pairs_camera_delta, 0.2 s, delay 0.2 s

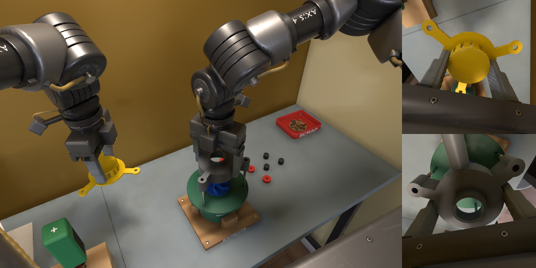R 38 68 598, 4 76 64, 85 31 -42, 87. L -212 72 568, 4 76 65, 3 -65 76, 55. Camera 1432, -4 -76 -65

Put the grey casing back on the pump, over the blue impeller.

R: position x=+1 y=+8 z=+6 grip=-10 | L: position x=+0 y=+0 z=+0 rotation rx=+0.0 ry=-0.1 rz=+0.0 grip=-10
